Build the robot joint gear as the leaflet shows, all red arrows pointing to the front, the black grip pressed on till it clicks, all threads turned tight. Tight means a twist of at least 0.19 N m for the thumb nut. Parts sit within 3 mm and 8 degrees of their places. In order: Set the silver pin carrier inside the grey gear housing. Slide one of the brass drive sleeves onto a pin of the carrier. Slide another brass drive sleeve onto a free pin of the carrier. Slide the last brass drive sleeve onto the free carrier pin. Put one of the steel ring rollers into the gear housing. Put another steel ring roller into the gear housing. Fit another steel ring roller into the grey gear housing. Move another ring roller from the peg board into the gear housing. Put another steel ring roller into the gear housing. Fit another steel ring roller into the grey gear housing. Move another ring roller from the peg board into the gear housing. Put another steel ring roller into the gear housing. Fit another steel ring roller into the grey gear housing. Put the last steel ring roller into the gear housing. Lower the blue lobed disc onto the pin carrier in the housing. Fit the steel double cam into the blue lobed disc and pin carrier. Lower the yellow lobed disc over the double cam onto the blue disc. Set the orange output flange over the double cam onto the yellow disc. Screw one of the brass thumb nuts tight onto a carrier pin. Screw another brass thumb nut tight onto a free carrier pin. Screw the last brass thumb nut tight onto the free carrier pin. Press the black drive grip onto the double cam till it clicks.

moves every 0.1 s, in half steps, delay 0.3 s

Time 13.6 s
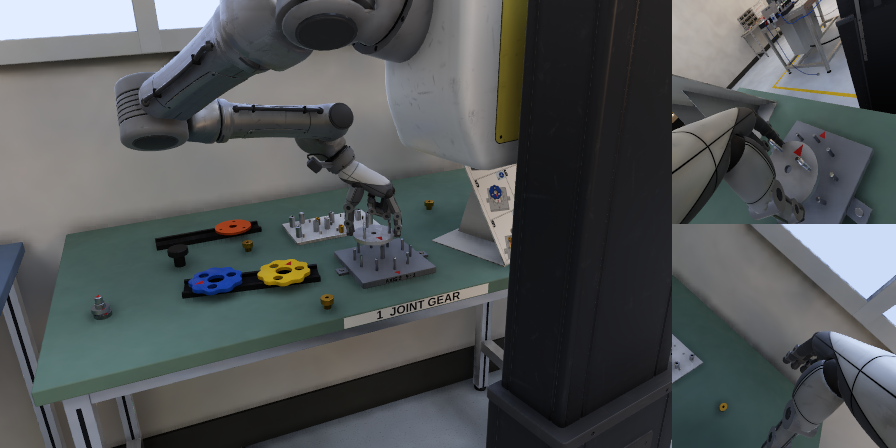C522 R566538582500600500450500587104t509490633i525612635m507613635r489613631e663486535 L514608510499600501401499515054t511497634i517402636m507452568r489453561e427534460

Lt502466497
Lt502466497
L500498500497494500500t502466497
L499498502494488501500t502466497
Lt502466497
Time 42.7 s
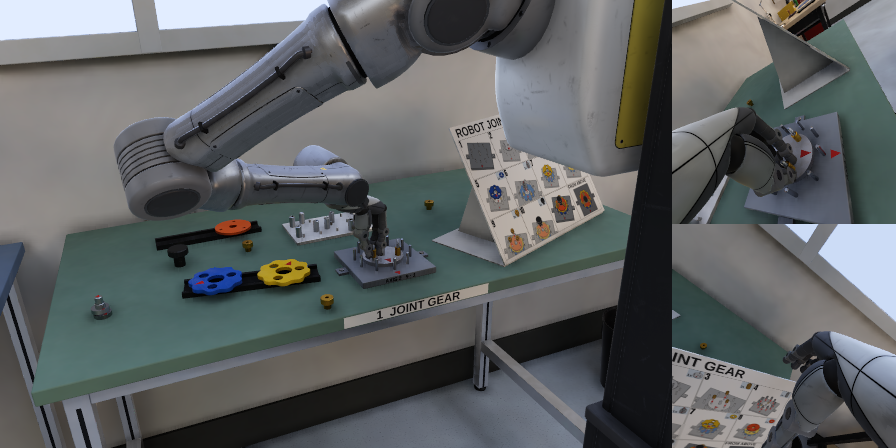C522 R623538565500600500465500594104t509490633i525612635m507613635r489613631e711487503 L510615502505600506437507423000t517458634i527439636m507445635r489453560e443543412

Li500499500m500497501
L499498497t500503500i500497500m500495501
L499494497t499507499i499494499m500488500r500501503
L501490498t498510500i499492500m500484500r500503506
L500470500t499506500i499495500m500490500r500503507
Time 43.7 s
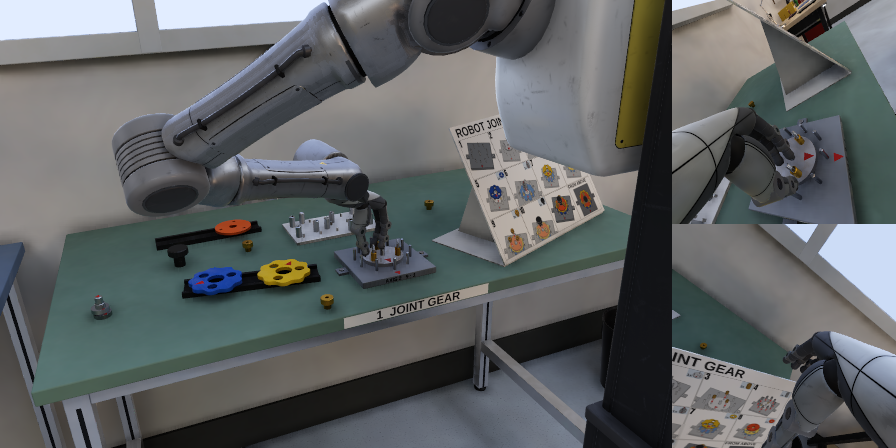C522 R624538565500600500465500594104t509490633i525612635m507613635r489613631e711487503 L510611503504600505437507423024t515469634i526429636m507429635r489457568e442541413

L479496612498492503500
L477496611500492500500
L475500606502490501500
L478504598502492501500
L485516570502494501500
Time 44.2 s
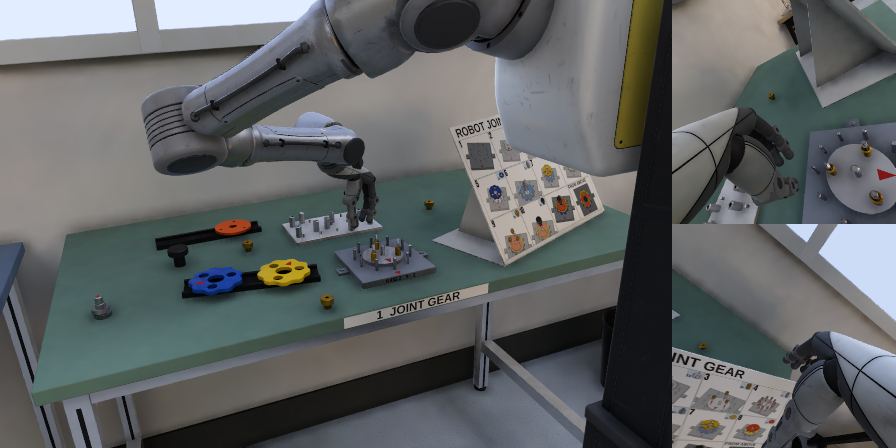C522 R623538565500600500465500594104t509490633i525612635m507613635r489613631e711487503 L505607529500600500442500419023t515469634i526429636m507430635r489457571e446535436

L490526541
L494520515
L497506501
hold
hold
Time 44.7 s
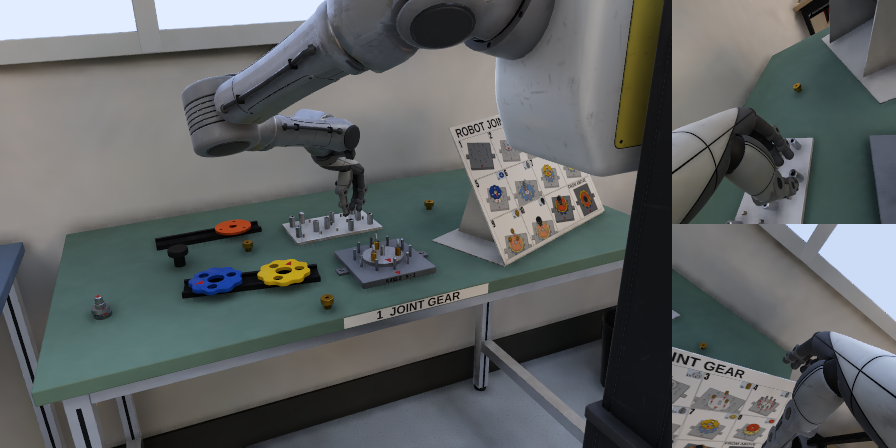C522 R624538565500600500465500594104t509490633i525612635m507613635r489613631e711487503 L501610551500600499447499415023t515469634i526429636m507430635r489457571e455535452

L499510497t500498500i500503500m500501500
L500522500502498501500t501495500i500506500m500505500
L500530500t501495500i500507500
L499528497t501495500i500507499m500505500
L499520495t501495500i500507499m500505500
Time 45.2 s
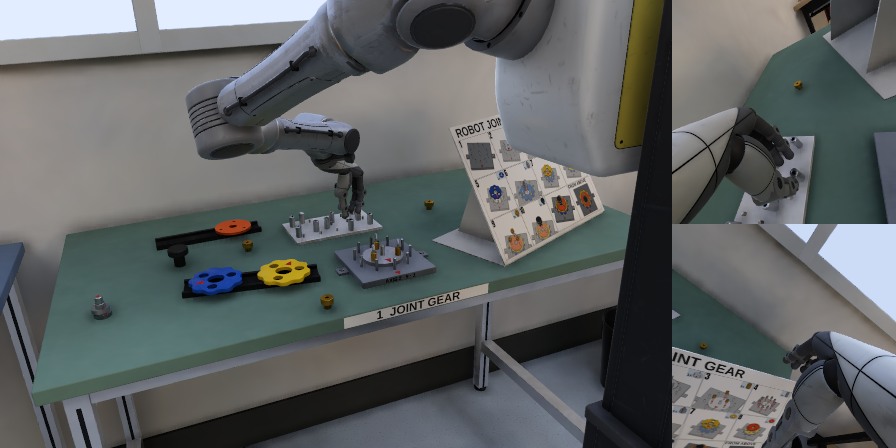C522 R624538565500600500465500594104t509490633i525612635m507613635r489613631e711486503 L501611552500600500447500415023t515469634i526430636m507430635r489457571e455536453

L498510496t501495500i500506500m500505500
L499504497t501495500i500505500m500505500
Lt500496498i499501499m500501499
Lt501491497i499502498m500503498r500500498
L499494497t501486495i498504498m500505497r500500497
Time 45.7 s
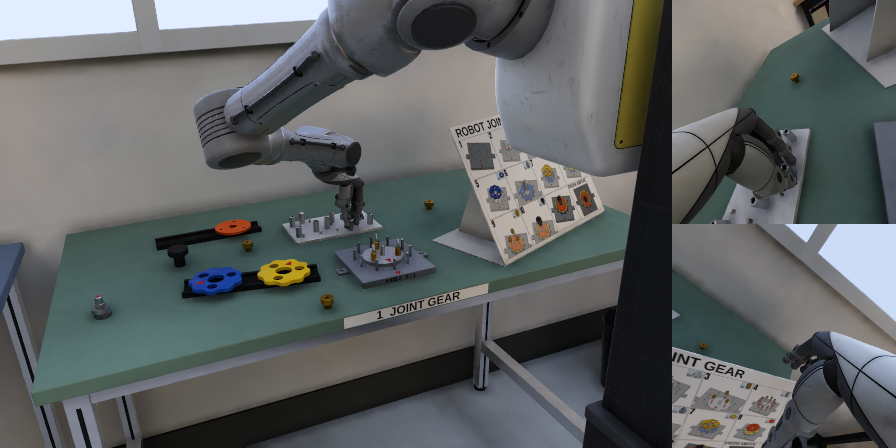C522 R624538565500600500465500594104t509490633i525612635m507613635r489613631e711486503 L501618552500600500448500415007t516462635i526440636m507437636r489457571e458540452

L499470497t501486495i498505498m500506497r500500497
L504444493t501487496i498507498m500507497r500500497
L522434466t501488496r500500497
L543440435t501488496r500500497
L558464411t501488496r500499497
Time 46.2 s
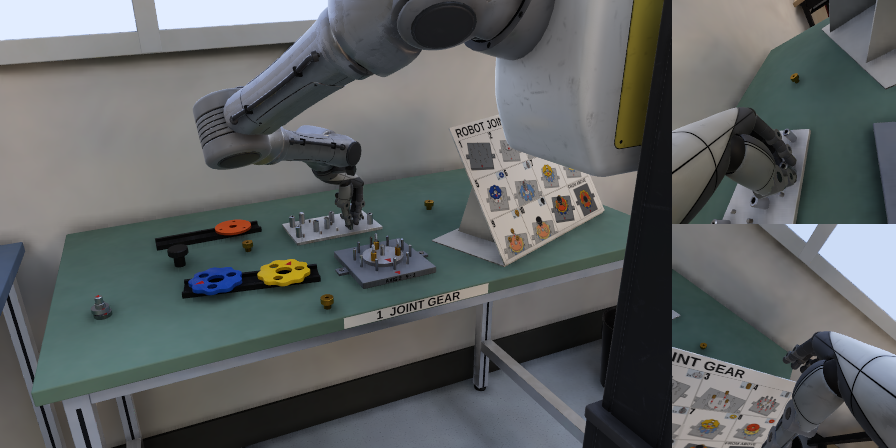C522 R624538565500600500465500594104t509490633i525612635m507613635r489613631e711487503 L501616552500600500448500415004t517459634i525440635m507438635r489457568e457539452

L567486400t500488496r500499497
L573500394t500488496r500499497
L573502394499500497500t500488496e500536449
L572504396502500497500t500488496r500499498
L566506402505502496500t500488496
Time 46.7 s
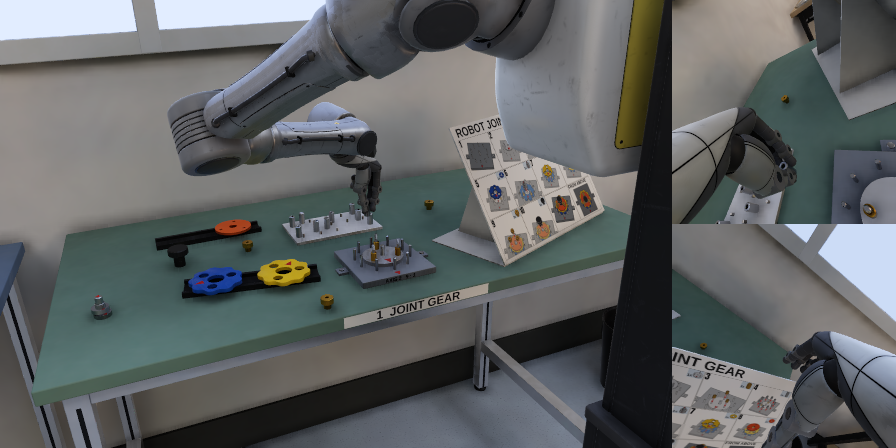C522 R624538564500600500465500594104t509490633i525612635m507613635r489613631e711486503 L512604536499600501448501415004t517459634i525441635m507438635r489456563e451540441

L550520425505502496500t500488496r500498499
L529528454505500496500t500488496
L512522479t500488496
L502510492t500488496
Lt500488496
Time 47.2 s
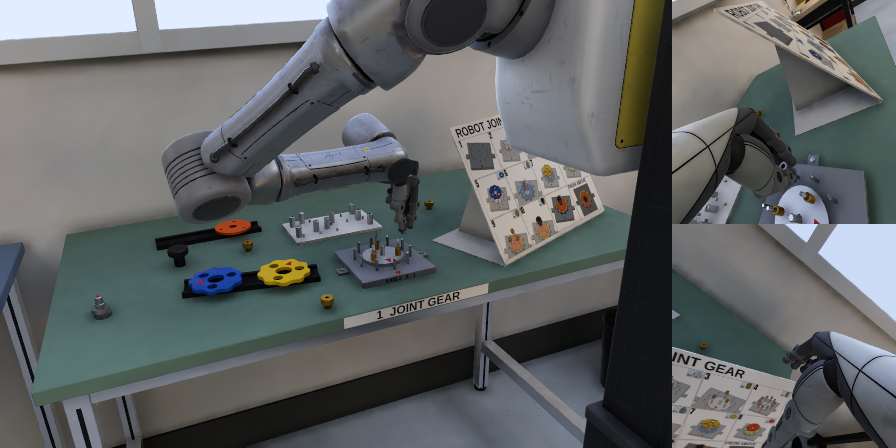C522 R624538564500600500465500594104t509490633i525612635m507613635r489613631e711486503 L529606512501600504447504415004t517460634i525441635m507438635r489454560e452552426

Lt500488496
Lt500488496
L499504497t500488496
L499514497498502499500t500488496
L499526497t500488496i499506497
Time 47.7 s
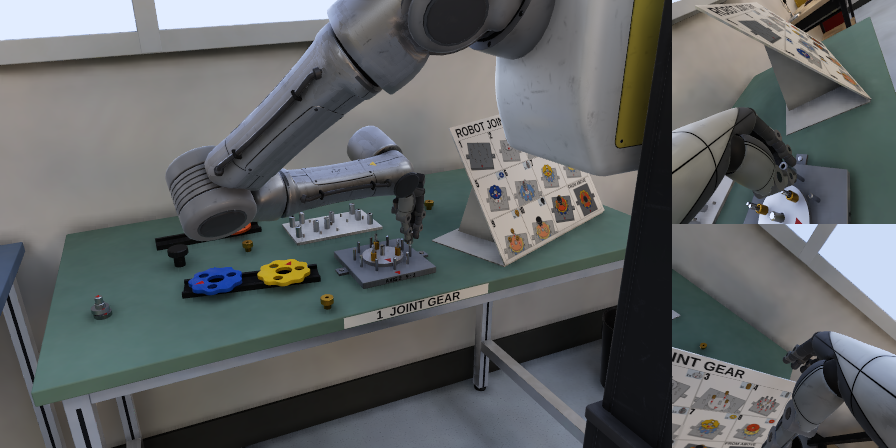C522 R624538565500600500465500594104t509490633i525612635m507613635r489613631e711487503 L531609509503600505448506415004t517460634i525441635m507438635r489453560e454555423

L499528497t499488496
L499518497t499488496m499507497
L499506497t499488496i499505498
Lt499488496
Lt499488496
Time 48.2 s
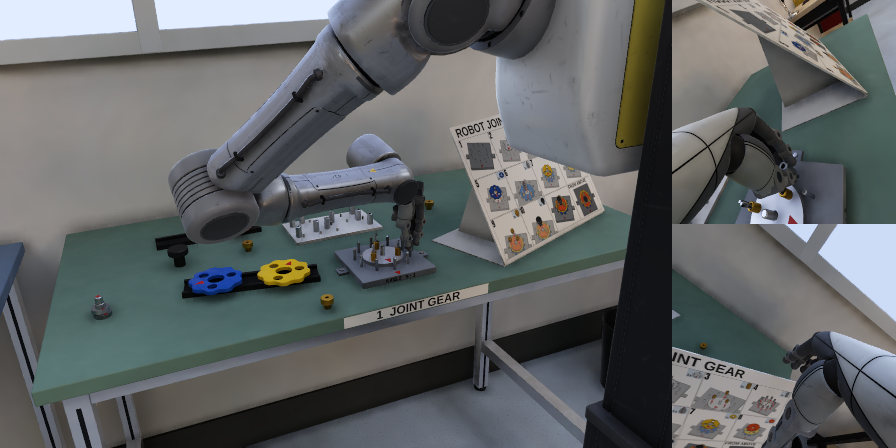C522 R624538565500600500465500594104t509490633i525612635m507613635r489613631e711487503 L531614509503600504447505415004t517460634i526441635m507438635r489453560e455556422

L499500497t499491497i499504499m500505498
L499504497t500497499i500501499m500502499
L499506497t500501500i500500499m500499500
L499506497i500499500
L499504497m500499500
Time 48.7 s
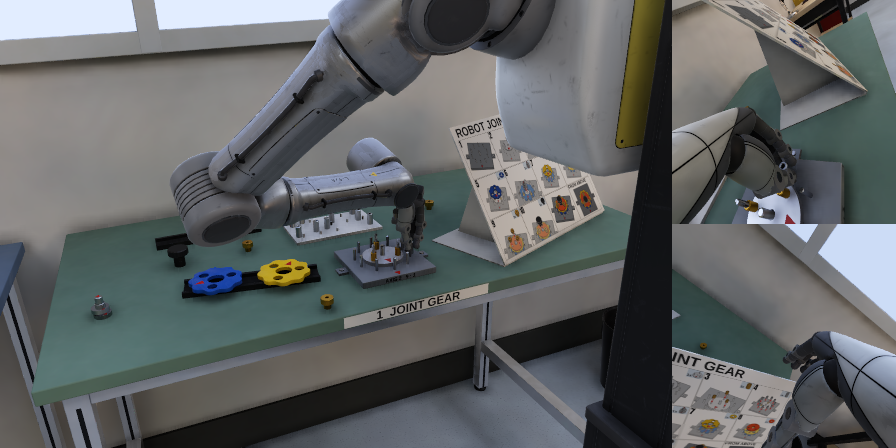C522 R624538565500600500465500594104t509490633i525612635m507613635r489613631e711487503 L531615509503600504447505415004t517460634i526441635m506438635r489453560e455557422

Lt500501500i500499500m500499500
L498498499t500503500i500497500m500497500
L498496499t499507500i500491500m500493500r500501503
L498490499i499491501m500493500r500503506
L498468499m500497500r500503507
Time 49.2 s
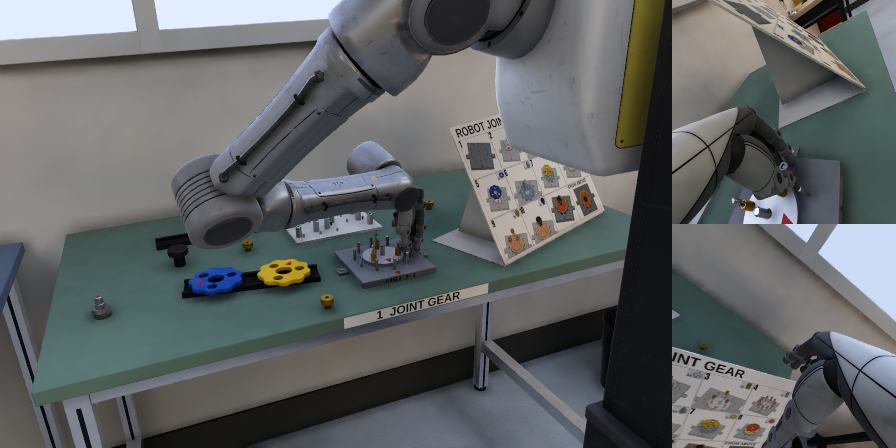C522 R624538565500600500465500594104t509490633i525612635m507613635r489613631e711487503 L531616509503600504447505415007t517461634i526440635m506436635r489453560e456558422

L496446507499498502500r500502507
L485444542496494502500t500501500
L472456581494488503500r500500503
L464476606494484503500
L459494615496482502500r500500501e519474583
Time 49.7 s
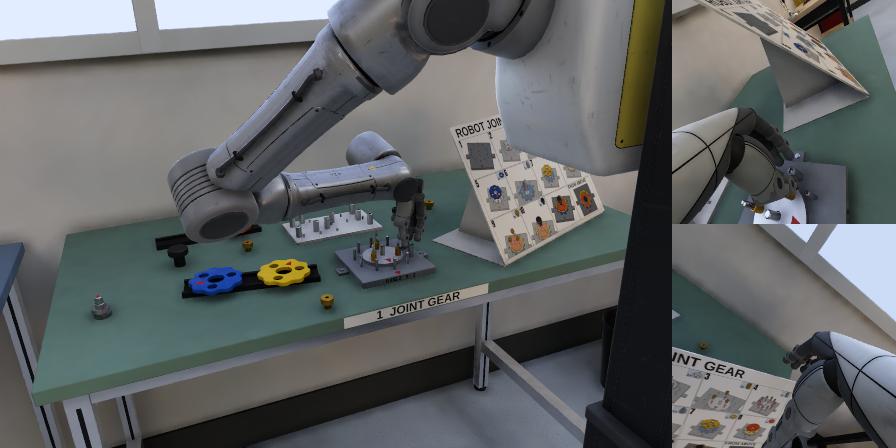C522 R624538565500600500465500594104t509490633i525612635m507613635r489613631e711487503 L530610510503600504448505415022t515468634i525430636m506430635r489456568e454555423

L458502617499482502500e526480578
L456502616500482500500
L458502612502484501500
L459508606502484501500
L469520577502488501500
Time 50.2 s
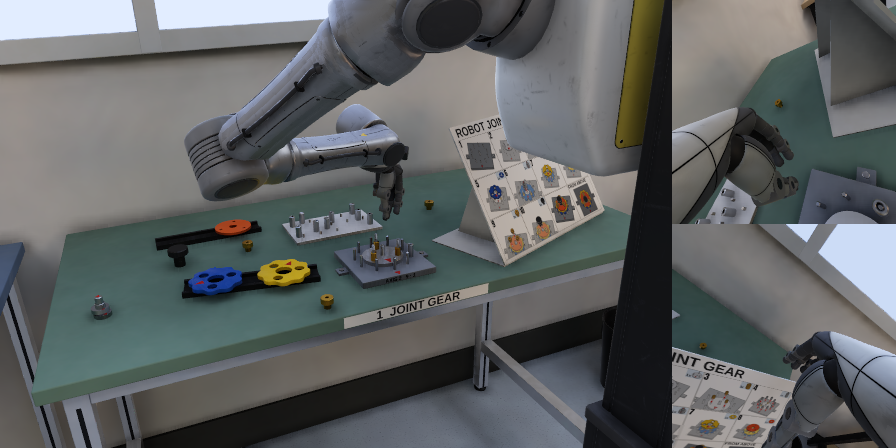C522 R624538565500600500465500594104t509490633i525612635m507613635r489613631e711487503 L521606536500600499459500409022t515469634i525430636m506430635r489457571e457548443

L480528546504492500500
L490522517
hold
hold
hold
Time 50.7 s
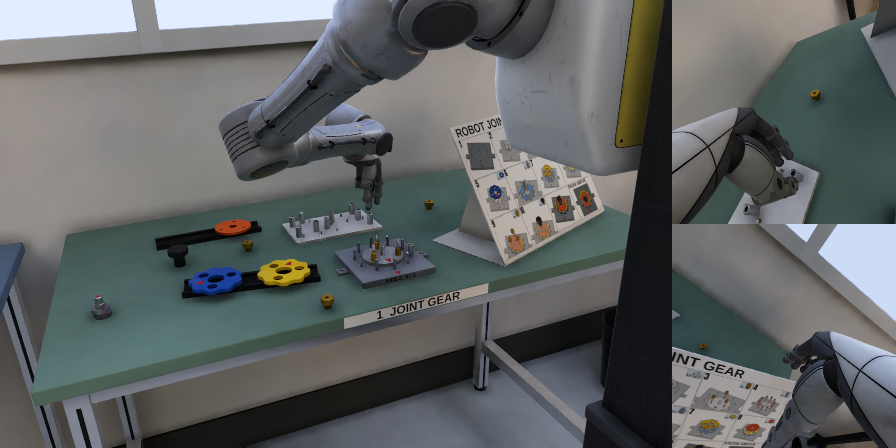C522 R624538565500600500465500594104t509490633i525612635m507613635r489613631e711486503 L513609560501600499470499404022t515469634i525430636m506430635r489457571e467546457

L500510500t500499500i500502500m500502500
L500522500499500502500t501496500i500506500m500505500
L499530497
L498530496t501496500i500506500m500505500
L498520496t501497500i500506500m500505500
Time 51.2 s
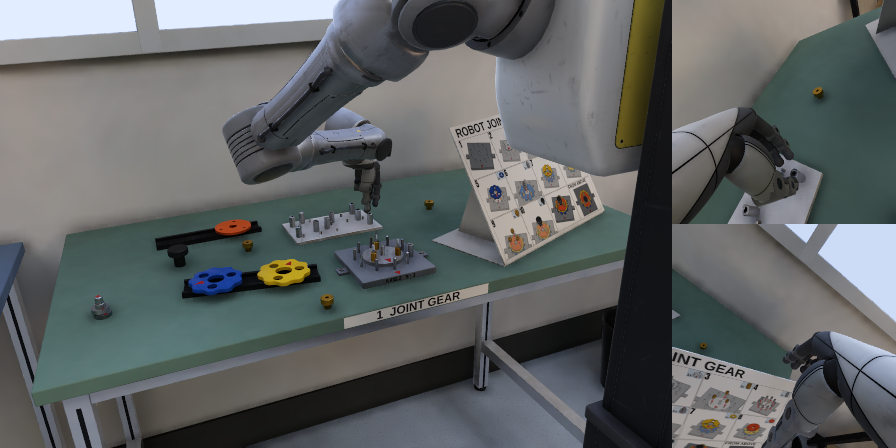C522 R624538565500600500465500594104t509490633i525612635m507613635r489613631e711486503 L513611561500600500471500404022t515469634i525430636m506430635r489457571e468548457

L499510497t501497500i500506500m500505500
L499504497t501497501i500507500m500505500
Lt500501500i500502499m500505500
Lt500495498i499503498m500502498
L499494497t501489496i499504498m500502498r500500497
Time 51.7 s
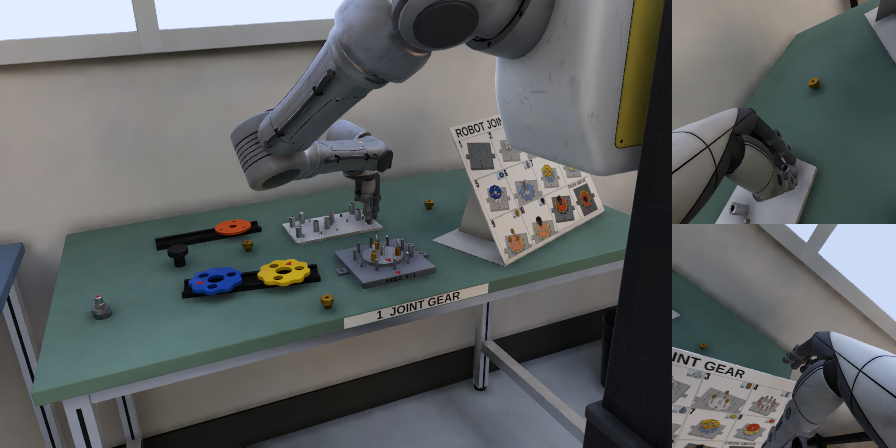C522 R624538565500600500465500594104t509490633i525612635m507613635r489613631e711486503 L513618561499600500471500404008t516463634i526440636m506438636r489457571e470550457

L499472497t502483495i499506498m500504497
L498446492501496498500t501486496r500500497
L496434463501486498500t501487496i498508497m500507497r500500497
L493438429500472500500t501489496r500500497e462504450
L488460401500460500500t501489496r500500497
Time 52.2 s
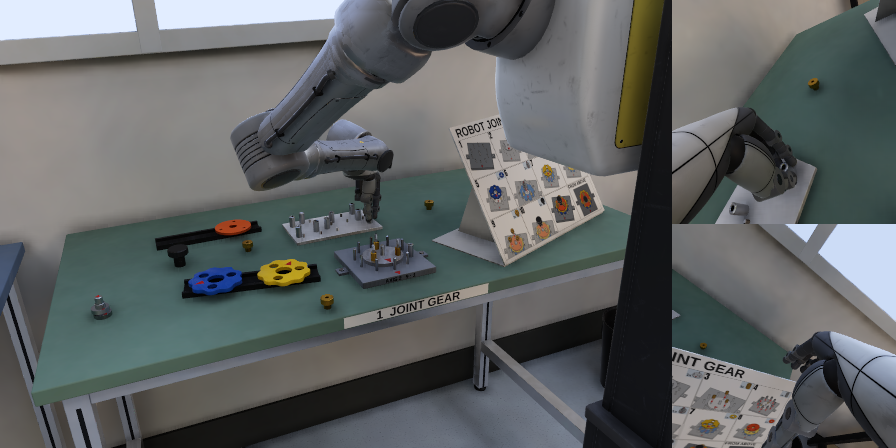C522 R624538565500600500465500594104t509490633i525612635m507613635r489613631e711486503 L513616561499600500471500404004t517461634i526441636m506440635r489457569e470550457

L487484384498452499500t501488496r500499497
L488500377498450499500t501488496r500499497
L488502377499448502500t501488496r500499497
L487502379499448502500t501488496
L485502378500448500500t501488496r500499498e510542418
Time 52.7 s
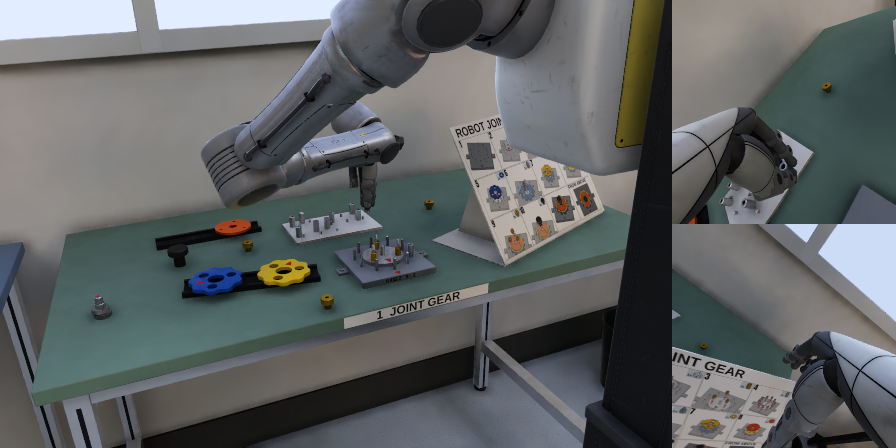C522 R624538564500600500465500594104t509490633i525612635m507613635r489613631e711486503 L511604542500600501498501400003t517461634i526442635m507440635r489456564e461554442

L487504379502450501500t501488496e515540418
L487508386504452505500t501488496r500498499e525540422
L491520416504464505500t501488496e526532439
L495530449502478504500t501488496
L498524476t501488496
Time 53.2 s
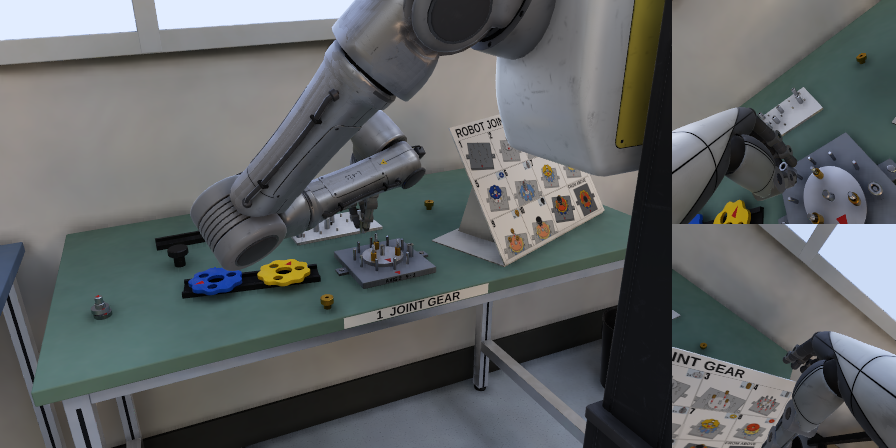C522 R624538565500600500465500594104t509490633i525612635m507613635r489613631e711487503 L507604512500600502543502410003t517461634i526442635m507440635r489455561e463566418

L501510491499498502500t501488496
Lt501488496
Lt501488496
L499500497t501488496
L499506497t501488496
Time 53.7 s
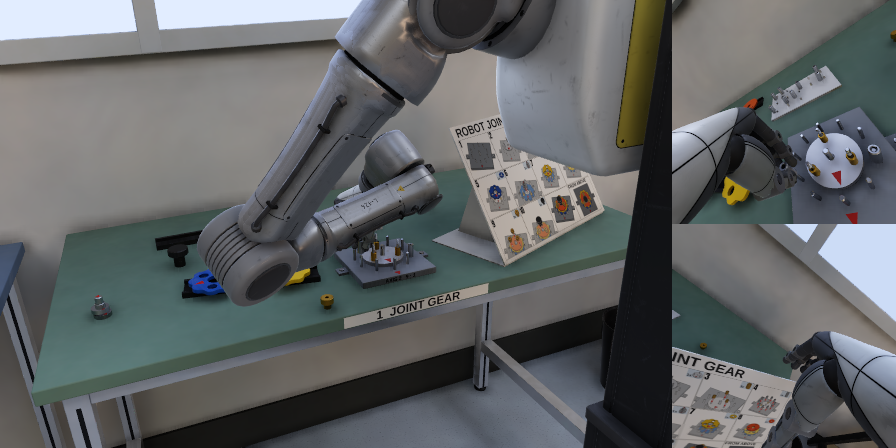C522 R624538565500600500465500594104t509490633i525612635m507613635r489613631e711487503 L505609499497600505558506419003t517461634i526442635m507440635r489453560e467571407

L500516500t501488496
L500526500t501488496
L499530497t501488496
L499518497t501488496
L499506497t501488496
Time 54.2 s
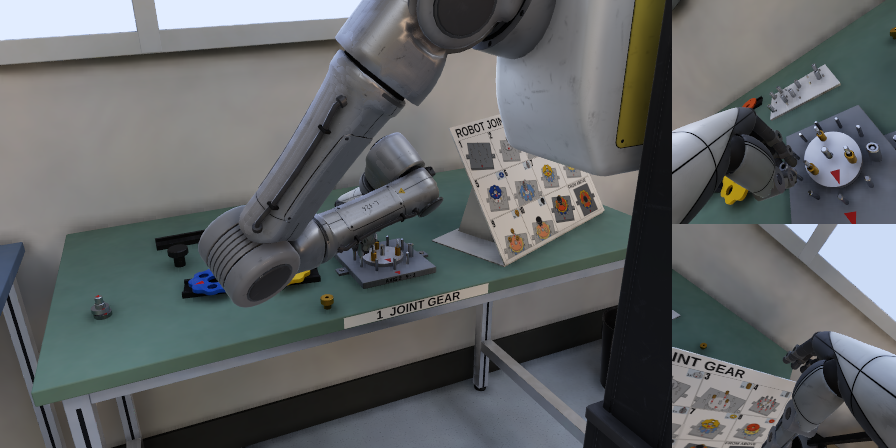C522 R624538565500600500465500594104t509490633i525612635m507613635r489613631e711487503 L506611500497600505558506419003t517461634i526442635m507440635r489453560e467572407

Lt501488496
Lt501488496
L499500497t501491497i499505498m500505497
L499502497t500497499i500502499m500502499
L499506497t500501500i500499500m500499500
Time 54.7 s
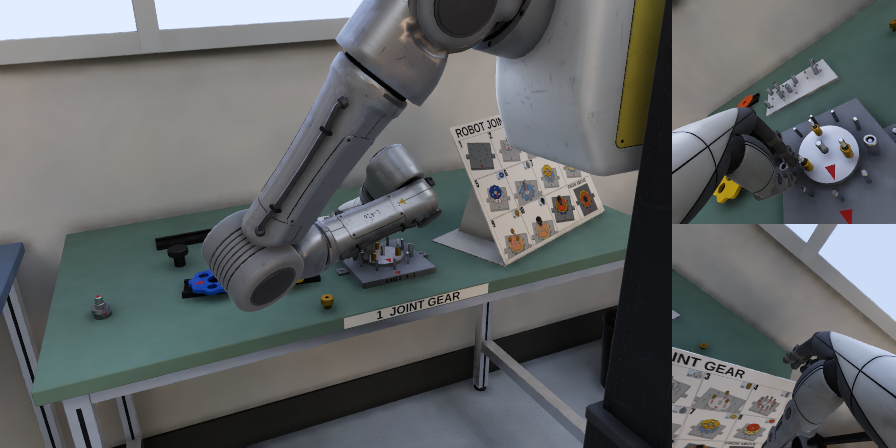C522 R624538565500600500465500594104t509490633i525612635m507613635r489613631e711487503 L505615500497600504558506419003t517461634i526442635m507440635r489453560e468572406

L499508497
L499506497i499499500m500499500
Lt500501500i500499500m500499500
L499498497t500503500i500497500m500497500
L499494497t499507500i500491500m500492500r500501503
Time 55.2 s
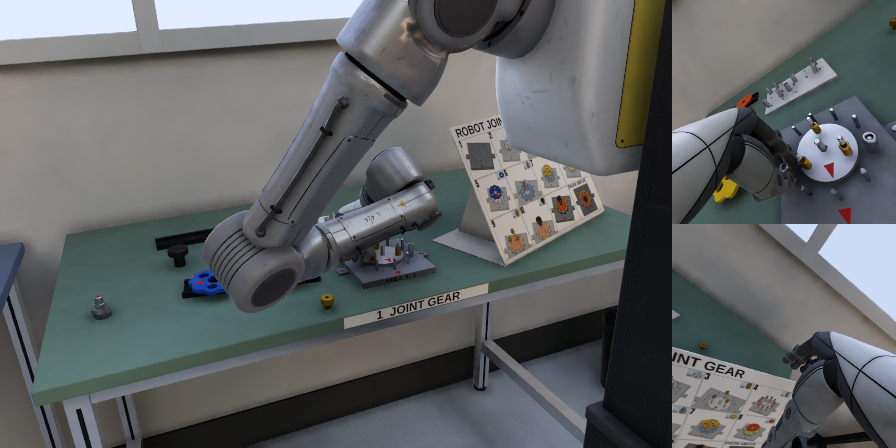C522 R624538565500600500465500594104t509490633i525612635m507613635r489613631e711487503 L505616500497600504558506419007t516463634i526441636m507438635r489453560e469573406

L498488499t499507500i499489499m500492499r500503506
L498468503500502500500t499504500i499492500m500495500r500503507e485488517
L494448515498508499500i500497500r500502507
L481450553495526497500t500499500
L466468594491544495500r500500503
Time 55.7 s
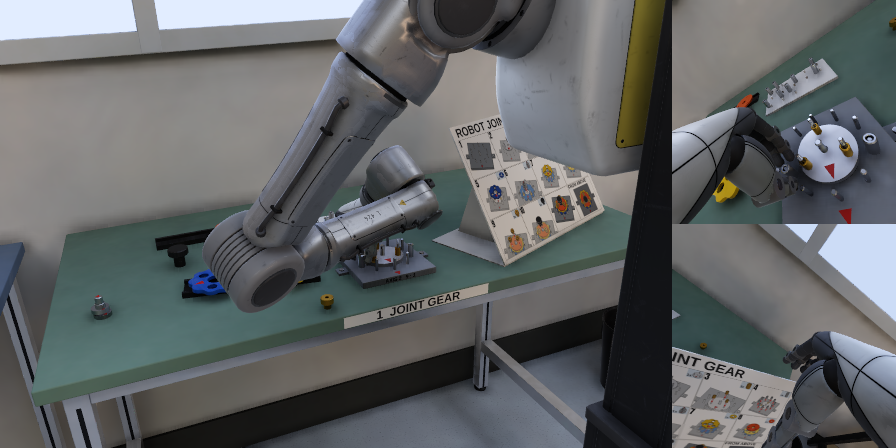C522 R624538565500600500465500594104t509490633i525612635m507613635r489613631e711487503 L505615500497600504558506419023t515470634i526431635m507430635r489455565e469573406

L457484618493554496500e442426580
L454492623497558498500r500500501e449424579
L455496622501558498500e463426580
L455496622502558497500
L456496620501558498500
